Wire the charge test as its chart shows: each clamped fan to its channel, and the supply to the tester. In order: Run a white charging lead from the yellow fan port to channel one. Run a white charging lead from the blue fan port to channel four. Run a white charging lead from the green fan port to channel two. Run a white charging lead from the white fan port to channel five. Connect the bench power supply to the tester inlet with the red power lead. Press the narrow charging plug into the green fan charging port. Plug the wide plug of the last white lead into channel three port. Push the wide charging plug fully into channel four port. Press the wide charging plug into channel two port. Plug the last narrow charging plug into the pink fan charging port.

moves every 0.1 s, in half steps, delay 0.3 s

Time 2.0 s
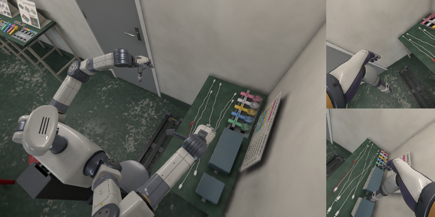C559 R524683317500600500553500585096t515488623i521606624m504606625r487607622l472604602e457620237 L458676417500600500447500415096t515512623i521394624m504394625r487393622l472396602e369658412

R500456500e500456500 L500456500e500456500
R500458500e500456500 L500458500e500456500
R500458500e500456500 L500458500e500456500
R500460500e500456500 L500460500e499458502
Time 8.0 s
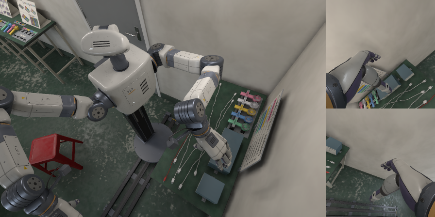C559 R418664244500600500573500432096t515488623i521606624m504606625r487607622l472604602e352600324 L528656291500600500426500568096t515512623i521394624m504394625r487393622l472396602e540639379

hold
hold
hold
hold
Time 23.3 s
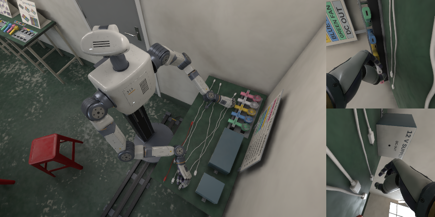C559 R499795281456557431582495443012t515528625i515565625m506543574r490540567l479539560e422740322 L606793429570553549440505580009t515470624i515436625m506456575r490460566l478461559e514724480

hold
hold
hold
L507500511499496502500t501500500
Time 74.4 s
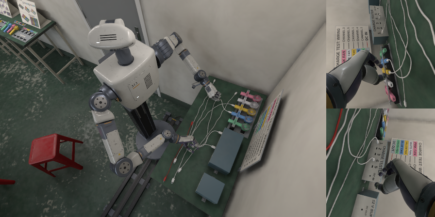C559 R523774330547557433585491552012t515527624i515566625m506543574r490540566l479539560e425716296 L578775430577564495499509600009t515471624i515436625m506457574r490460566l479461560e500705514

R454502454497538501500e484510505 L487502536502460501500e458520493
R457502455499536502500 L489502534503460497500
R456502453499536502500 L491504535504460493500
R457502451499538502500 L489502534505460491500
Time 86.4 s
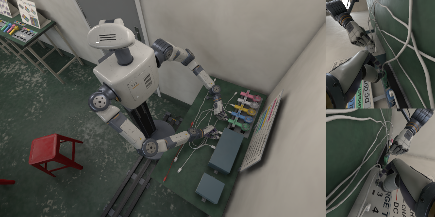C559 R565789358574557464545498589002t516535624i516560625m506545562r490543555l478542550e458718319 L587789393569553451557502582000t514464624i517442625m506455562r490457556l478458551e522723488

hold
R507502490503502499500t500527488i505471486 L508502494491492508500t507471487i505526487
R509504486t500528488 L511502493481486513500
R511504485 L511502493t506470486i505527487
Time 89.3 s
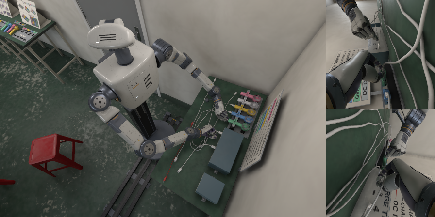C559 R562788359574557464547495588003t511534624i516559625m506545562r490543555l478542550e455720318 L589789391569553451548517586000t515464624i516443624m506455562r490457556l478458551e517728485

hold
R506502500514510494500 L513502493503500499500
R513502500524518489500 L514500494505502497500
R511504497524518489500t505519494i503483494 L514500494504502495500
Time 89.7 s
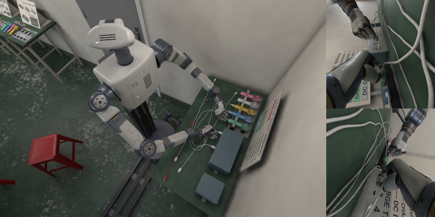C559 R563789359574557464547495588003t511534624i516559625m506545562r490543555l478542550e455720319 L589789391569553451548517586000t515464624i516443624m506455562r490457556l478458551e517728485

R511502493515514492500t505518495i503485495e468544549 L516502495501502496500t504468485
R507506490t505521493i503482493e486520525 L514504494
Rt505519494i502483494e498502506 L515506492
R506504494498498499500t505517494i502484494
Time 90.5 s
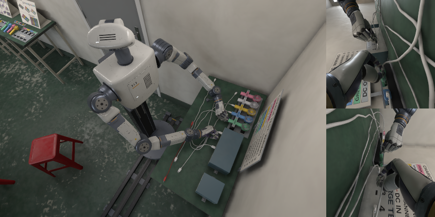C559 R565789358574557464556479580003t512535624i516560625m506545562r490543555l478542550e447732330 L589790391569553451550514585000t514464624i516443624m506455562r490457556l478458551e518728484

R506502494497498501500
hold
hold
hold
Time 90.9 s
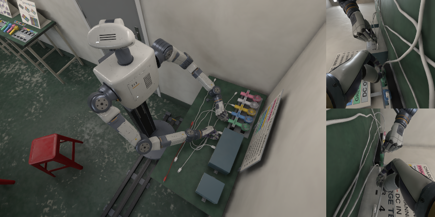C559 R566789357574557464555481581003t512535624i516560625m506545562r490543555l478542550e448731329 L589790391569553451550514585000t514464624i516443624m506455562r490457556l478458551e519728485

hold
R508502496 L512498495497496501500
R513502493 L512496495497496503500
R515504492 L512494495
R513504493499500502500 L514494496
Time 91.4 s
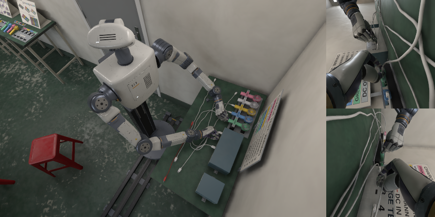C559 R566789357574557464554481582003t512535624i516560625m506545562r490543555l478542550e448730328 L589790391569553451550514585000t514464624i516443624m506455562r490457556l478458551e519728485

Rt505519494i503482494 L516496497
R507500492498500499500t505523492i504479492 L516500497
R504502493t504526490i504476490 L516502495
Rt504529488i502473487 L516504495
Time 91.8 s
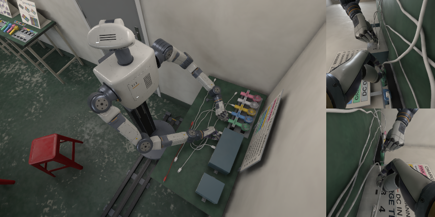C559 R568789356574558464554481582003t513534624i516559625m506545562r490543555l478542550e449731330 L589789391569554451549516586000t514464624i516443624m506455562r490457556l478458551e519728485

Rt505531486i501470485 L515504492
Rt506534484i505467483 L515504492501498498500
L513502492
L513500492
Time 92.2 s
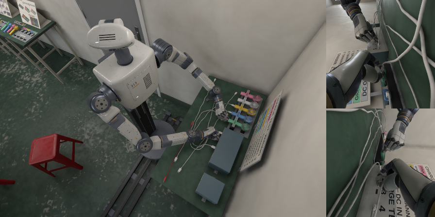C559 R568789356574557464554482582002t513535624i517559626m506545562r490543555l478542550e449731331 L589789391569553451549516586000t514464624i516443624m506455562r490457556l478458551e518728484

hold
L515500492
hold
hold
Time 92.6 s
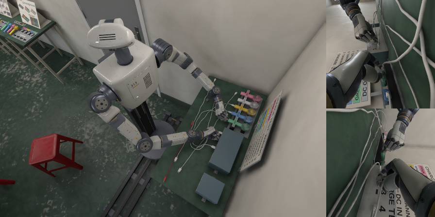C559 R568790356574557464554482582002t512535624i517559626m506545562r490543555l478542550e449731331 L589789391569553451549515586000t514464624i516443624m506455562r490457556l478458551e518728484

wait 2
L510500495
L505500497500500500500
L500500500t504468485
L497502501
L497502501
L496500501t503474489i504523489
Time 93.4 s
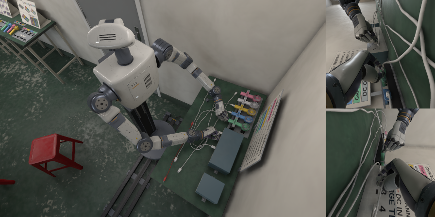C559 R568790356574557464554481582002t512535624i517559626m506545562r490543555l478542550e449731331 L589789391569553451549515586000t514464624i516443624m506455562r490457556l478458551e518728485

L497500501
Lt505471487i505527487
Lt506473488i503525487
Lt507481493i501518492r500499499
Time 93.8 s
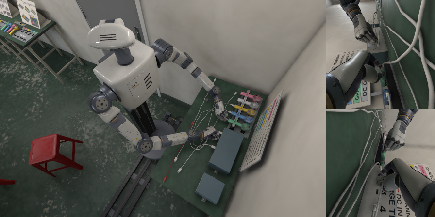C559 R568790356574557464554482582002t512535624i517559626m506545562r490543555l478542550e449731331 L589789391569553451549515586000t513464624i517442625m506455562r490457556l478458551e518728485

Lt507484495i502515494
Lt506480493i503518493
Lt504484495i502513495
hold
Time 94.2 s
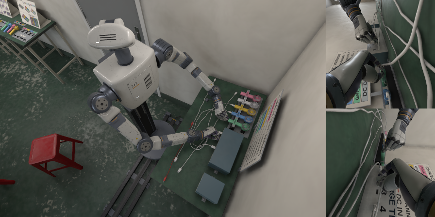C559 R568790356574557464554482582002t512535624i517559626m506545562r490543555l478542550e449731331 L588789391569553451549515586000t511463624i516442625m506455562r490457556l478458551e518728486

hold
L503504499
hold
hold
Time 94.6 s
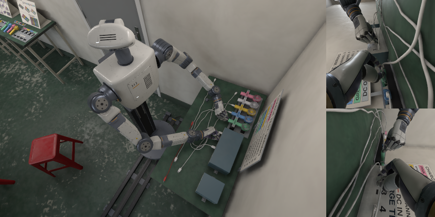C559 R568790356574557464554482582002t512535624i517559626m506545562r490543555l478542550e449731331 L588789392569553451549515586001t514464624i516442625m506455562r490456555l478458551e518728486

hold
hold
hold
R506500495500500500500
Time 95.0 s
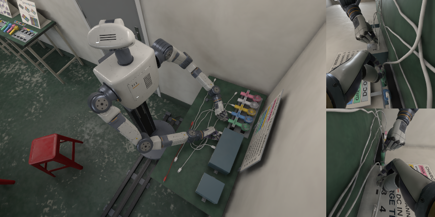C559 R568790356574557464554482582002t512535624i517559626m506545562r490543555l478542550e449731331 L588789392569553451549515586001t514464624i516442625m506455562r490456555l478458551e518728485

R503500497
R501500498 Lt502485495r500500501
R501500498 Lt502483494i503515494
R500500500 Lt502480492i503519492
R498500499t507532486i505470485 Lt503476491i504522491
Rt507529488i504473487 Lt504473489i505524489
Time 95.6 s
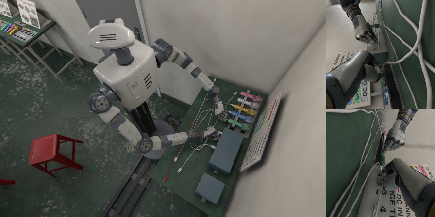C559 R568790356574558464554481582001t511535624i517559626m506545562r490543555l478542550e449731331 L588790391569553451549515586001t514464624i516442625m506455562r490456555l478458551e517728485

Rt506521493i502480492 Lt505470487i506527487
Rt506517494i502483494 Lt505468484i506530484
hold
hold
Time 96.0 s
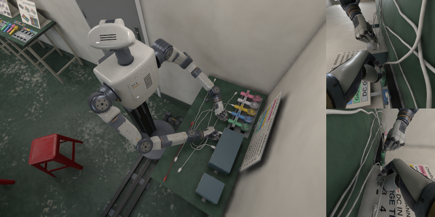C559 R567790356574557464554482582001t510536624i516559626m506545562r490543555l478542550e449731330 L588790391569553451549515586000t513464624i516442625m506455562r490456556l478458551e517728485

L503500499t506469485
hold
R499500502
hold
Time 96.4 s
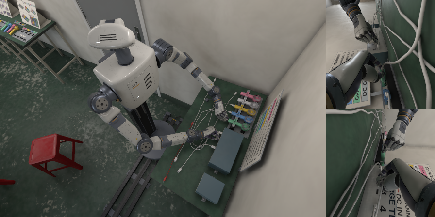C559 R567790356574557464554482582003t512535624i516560626m506545562r490543555l478542550e449731330 L588790392569553451549515586000t513463624i516442625m506455562r490456556l478458551e517728486

hold
R500500500
hold
hold
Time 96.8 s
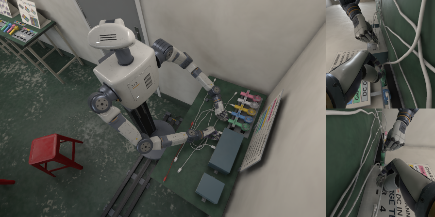C559 R567790356574557464554482582003t512535624i516560626m506545562r490543555l478542550e449731330 L588790392569553451549515586000t513463624i516442625m506455562r490456556l478458551e518728486

hold
R496496507497498501500t505517495i503484494 L492502504503502497500t507471486i505528485
R486496510492498504500 L482500511508504494500t507472487i505527486
R471494518487496507500t504516495i502485495 L461494523511506493500t506475489i504524489
R454492525485496508500 L446484533511504493500t504483494i502516494r499500499
R435478534487498508500t504519494i502483494e512452441 L431470546508498494500t504488496i502511496
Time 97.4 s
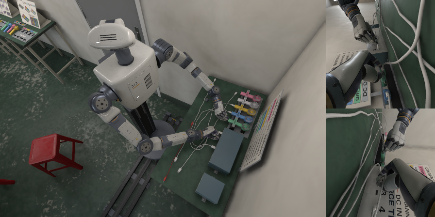C559 R566789358574557464554484583003t512534625i516560626m506545562r490543555l478542550e450728326 L587790392569553451551512585000t513463624i516442625m506455562r490456556l478458551e517727487

R420466536492504506500t504517495i503484495e496462444 L428460555505490497500
R410464514495516503500t504520493i503481493 L443462562502478501500t503488496
R412470487499528502500t505522492i504479492 L466474561501468503500t502485495i502514495
R418480466500536500500t505525491i504476490 L483484555501462504500t502483494i502517494
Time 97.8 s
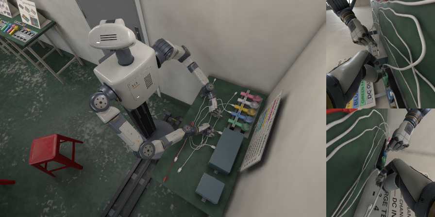C559 R556786363572557460553493585003t512535625i515560626m506545562r490543555l478542550e453721317 L577786400571553455551505586001t514464624i516441625m506455562r490457556l478458551e514721496

R428486456500540500500t506527489i505474488e448520486 L492490552502460507500t502480492i503519492
R435490452500540500500t506529487i503471486e452520491 L497492549503462509500t503478491i504522491
R442492450500540500500t507528488e456518494 L502494549503462511500t502485495i502514495
R443496449498540499500e456520501 L504496547503462511500t502489496i501511496
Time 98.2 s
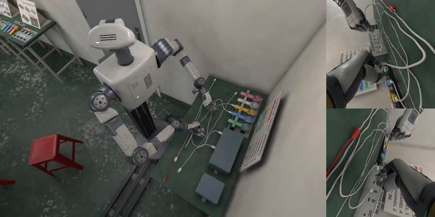C559 R538781359562558447568494573001t511536624i520560626m506545562r490543555l478542550e444720309 L570781412578556472531505595001t515464624i516441625m506455562r489457555l478458551e502715507

R444496445498542499500i505472487e458518501 L503496545501462511500
R444498445500540500500e460518502 L503498543499462510500e486490510
R446498443500540500500e462516501 L505500545499460510500e481498507
R450500440498540499500e466512502 L509500545500462506500e471508499
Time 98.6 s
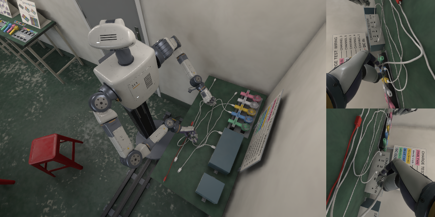C559 R525780348545558432586495552001t509536624i516559626m506545562r490543555l478542550e435724307 L570780423578562494504505600001t514464624i516441625m506455562r489457555l478458551e498710511

R452500441498540499500e470510503 L508502547501460503500e458518493
R451502436498540499500e470508503 L508504547501460498500e452526485
R453502437500540500500e472508502 L509504545501460496500t502486496i502512496e448534478
R453504435500540500500e475506500 L510506543504460493500t502488496i502511496e446540471
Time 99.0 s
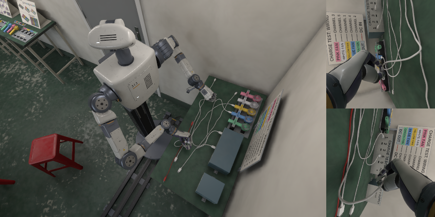C559 R514779336524558422596494526001t509536624i516559626m506545562r490543555l478542550e427727307 L571780433573567514477505597001t514464624i516442625m506455562r489457555l478458551e494710513

R456506434500540500500t508526490i504475489e477506499 L510508541505460491500
R457508430498540499500t508527489i504473488e479504500 L512508542507460490500
R459508431497540501500t508525490i504476489e481502500 L513510540507460490500
R460508429499540502500t507518494i502483493e484500499 L513512540509462490500
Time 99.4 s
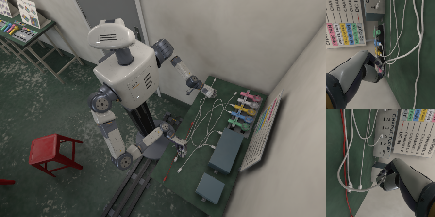C559 R503780323502558419600494499001t509536624i516559626m506545562r490543555l478542550e421728307 L573781443568564535451505587001t514464624i516442625m506455562r489457555l478458551e484716509

R459512431500538500500t507514496i501486495e485502500 L515516540509462490500t502485495i502514495
R459518431500538500500e485502500 L517518541509462492500t502487496i502512496
R462526434500536500500e491504503 L517526541506462494500t502488496i502511496
R472542449500528500500t503515495e499508510 L513538533505466497500t502485495i502514495
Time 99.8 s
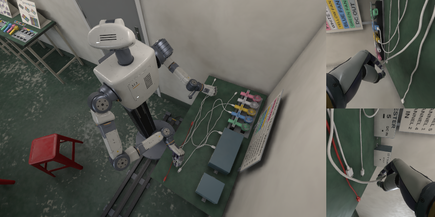C559 R494782309479558421596495471002t510535624i516560626m506545562r490543555l478542550e417728307 L575783452560558556430505571001t514464624i516442625m506455562r489457555l478458551e475725499

R482556469500518500500 L510550528503472499500t502488497i501511496
R495558490t502517495i503484495 L507554517
R503552503t503520493i503481493 L503552509500494500500
R505538510t503517494i503483494 L499542502500498500500t502488496
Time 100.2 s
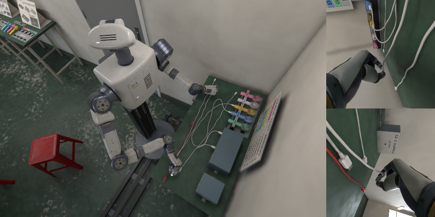C559 R486790296462558428586495450003t512535625i515560626m506545562r490543555l478542550e415730309 L577790461544553572413505549001t514464624i516442625m506455562r489457555l478458551e474735486

R503526509t503515496i502485495 L500528500
R503512505 L501514498
R501504503500500500500
Rt504517495i503483494
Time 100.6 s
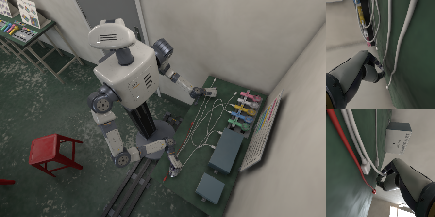C559 R486798297461558428586494449002t510535624i516560626m506545562r490543555l478542550e417733313 L578799462542553574412505547001t514464624i516441625m506455562r489457555l478458551e475737482

Rt504519493i503481493
Rt504515495i503485495
hold
L499500502
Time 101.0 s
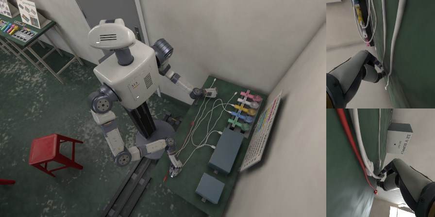C559 R487799298461557428586494449002t509535625i515560626m506545562r490543555l478542550e417733313 L578799462542553574412505547001t514464624i516441625m506455562r489457555l478458551e475738481

Rt505515495i502483494 L497498501
Rt505518494i502481493
Rt505516495i502483494
Rt505514496i502485495
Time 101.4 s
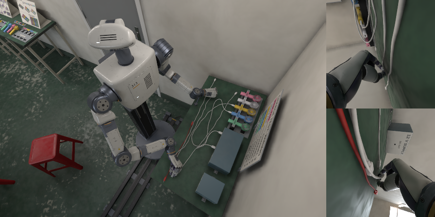C559 R487799298461558428586494449002t509536624i517560626m506545562r490543555l478542550e417733313 L578799462542553574412505547001t514464624i516441625m506455562r489457555l478458551e475737482

hold
hold
Rt502507498i501492498 Lt500494498i501506498
Rt499500500i501500500 Lt500499500i500501500
